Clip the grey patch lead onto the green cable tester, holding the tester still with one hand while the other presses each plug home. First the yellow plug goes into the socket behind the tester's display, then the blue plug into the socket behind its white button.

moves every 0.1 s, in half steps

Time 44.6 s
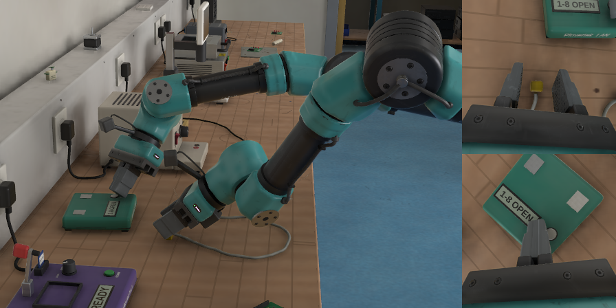C519 R446646602459577451423500564000 L470649574425564515519500598043

R500508498 L500496500
R500498498 L500486500
R500482500 L500470500500498498500
R504458504 L504448500500496496500
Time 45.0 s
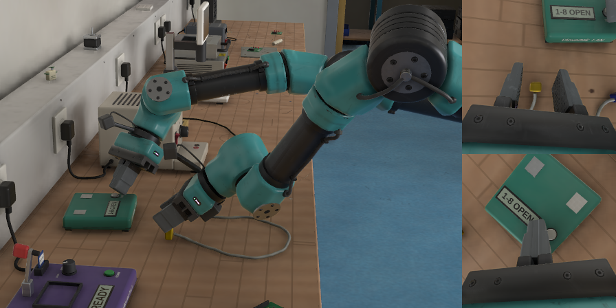C519 R446644602459577451423500564000 L470645574425565514518500598043

R508440507 L508434500500494494500
R519440515 L512436499500492492500
R525454522 L516446497500488492500
R526470524 L518460497498488492500
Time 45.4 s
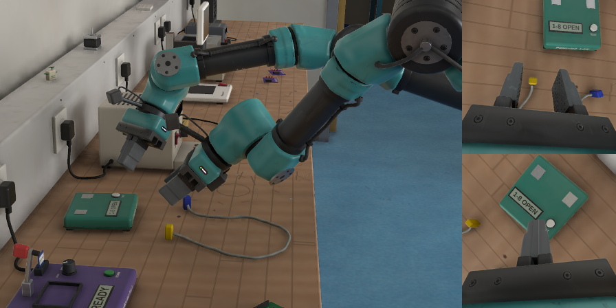C519 R450632606459577451423500564000 L473631574428569509511499599043

R521488519 L514478497498492492500
R513496511 L508488500
hold
hold
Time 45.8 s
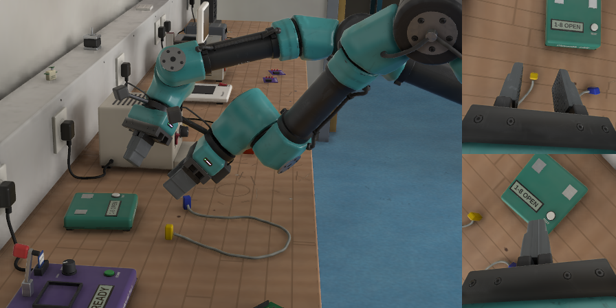C519 R452632608459577451423500564000 L475629573430571506509500600043

hold
R500500500 L500500500
R500502498 L500502500
R496516494 L494514500
R491534489 L486530501
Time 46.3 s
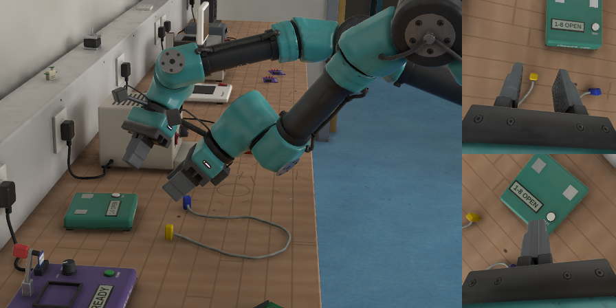C519 R452634607459577451423500564000 L474632574430571506509500600043

R489552485 L482548501
R489556487 L482560501
R491550491 L484564501
R498532496 L490554501
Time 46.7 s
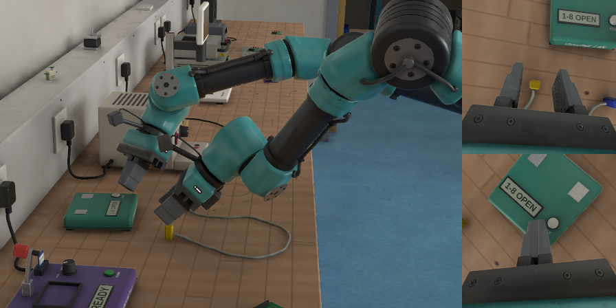C519 R450644604459577451423500564000 L471643574430571506509500600043

R500522498 L496542500
R500518500 L498530498
R500512500 L500516500
hold
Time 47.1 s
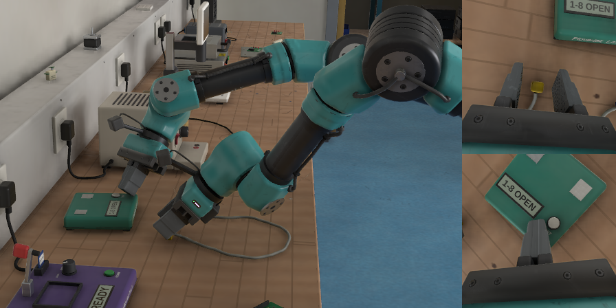C519 R450646604459577451423500564000 L470649574430571506509500600043

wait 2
L500500500500500500460
L500500500500500500460
L500500500500500500460
L500500500500500500467
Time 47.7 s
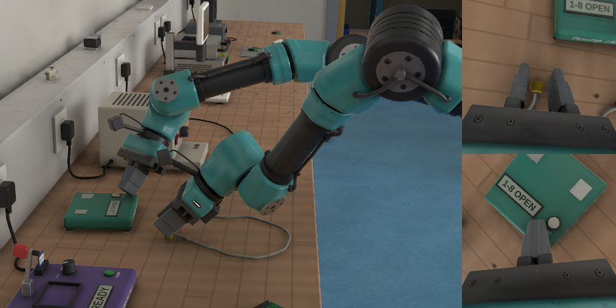C519 R450646604459577450423500564000 L470649574430571506509500600024

hold
hold
hold
hold
L496492500
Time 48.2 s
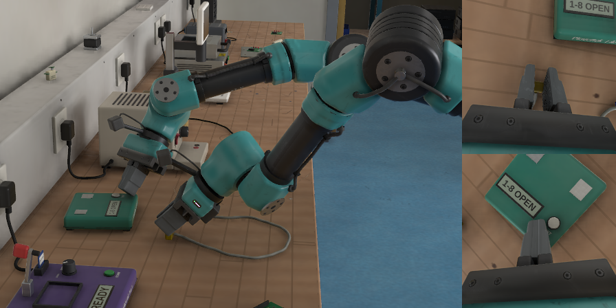C519 R450646604459577450423500564000 L470649574430571506509500600015

L494476502
L480460507
L461450512
L439454516
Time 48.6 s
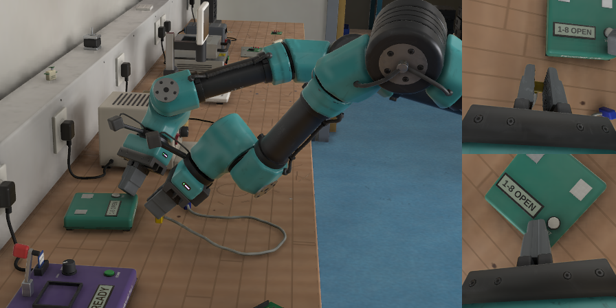C519 R450646604459577450423500564000 L464640576430571507509500600015

L423464521
L413478525
L409488526
L411498525
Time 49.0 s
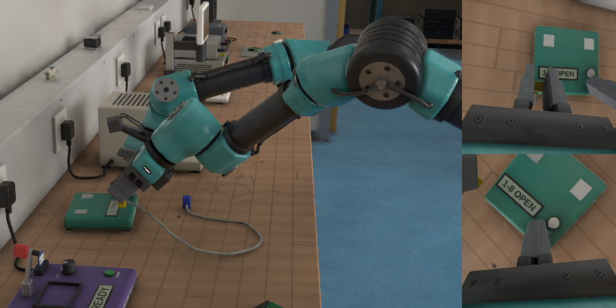C519 R450646604459577450423500564000 L445636581430571507509500600015

L413504525
L423510521498498502500
L437512518
L451514515
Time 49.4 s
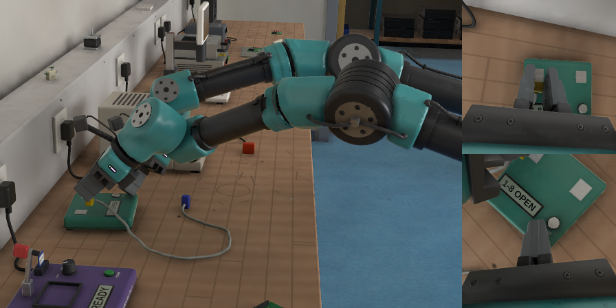C519 R450646604459577451423500564000 L430638585430571506509500600015

L469510510
L484508503
L492504500
hold
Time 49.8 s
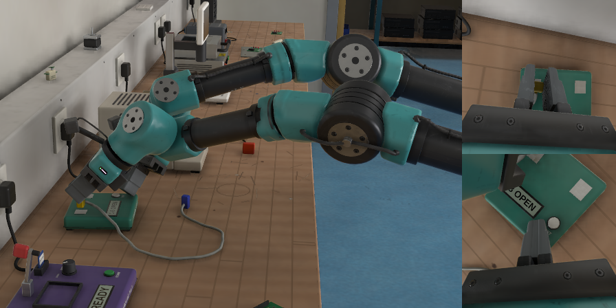C519 R450646604459577450423500564000 L427639586429570506509500600015

hold
hold
L500504500
L500506500
L500508500
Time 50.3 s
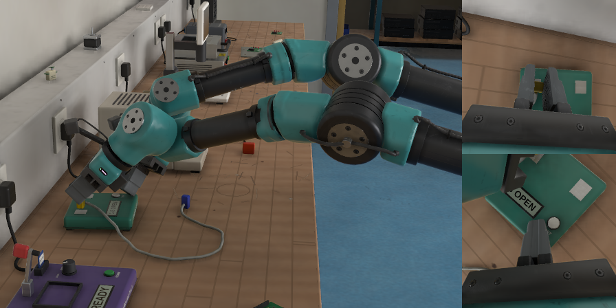C519 R450646604459577450423500564000 L427640586429571506509500600015

L498510500
L498512500
L500510500
L500510500
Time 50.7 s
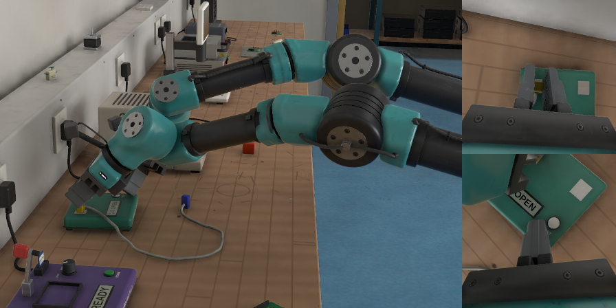C519 R450646604459577450423500564000 L427642586429571506509500600015

L500514502
L500518502
L500522502
L500526502
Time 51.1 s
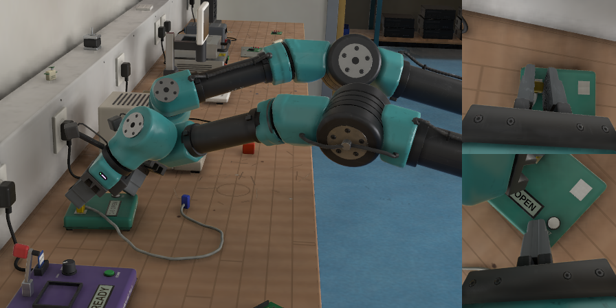C519 R450646604459576450423500564000 L427642586429570506509500600015

L500530502
L500532502
L500532502500500498500
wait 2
L500522502
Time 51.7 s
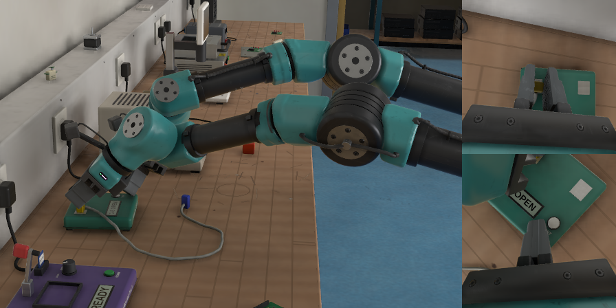C519 R450646604459576450423500564000 L427642586429570506509500600015

L500514502
L500506502
L500500502
L500498502
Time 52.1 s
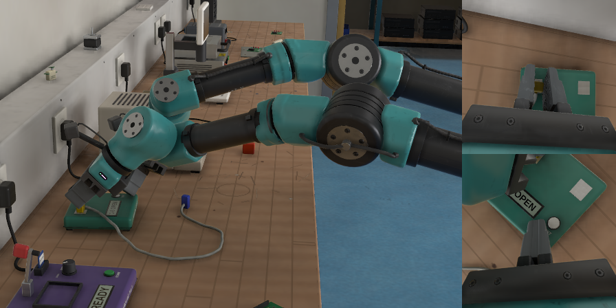C519 R450646604459576450423500564000 L427642586429570506509500600015

L500496502
hold
hold
R500500500 L500498500502500500516
R504488500500500500510
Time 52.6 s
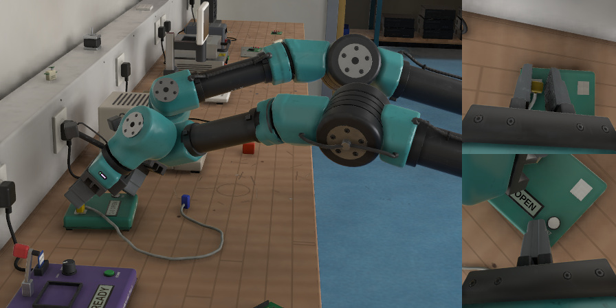C519 R450646604459577451423500564000 L427641586429570506509500600025

R512468503498500502500 L502498500
R522452505496502504522 L502496500
R539450508494504504500 L502484500
R553454511492506506518 L506472500500502498500
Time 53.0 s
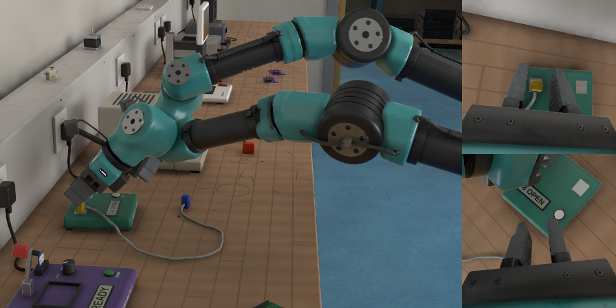C519 R456637606455574449425500566029 L427639586429571506509500600031

R563464512491506509500 L520456499500508496500
R567476512490504507507 L538450496498514494477
R569480514492504506500 L562456494498522494500
R567486516492504506500 L578476493498526492471
